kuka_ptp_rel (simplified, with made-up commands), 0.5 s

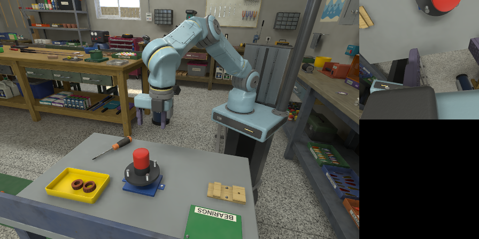R joints 9 51 35 62 -53 87 -36, 701 72 223, 2 0 -100, 54 -84 1, 64. Torso joints 577. Camera 1024 470 505, -63 -63 -46, -72 70 3

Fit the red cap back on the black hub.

PTP_REL {A1 0.15, A2 -0.36, A3 0.08, A4 0.56, A5 0.15, A6 -0.21, A7 0.21}
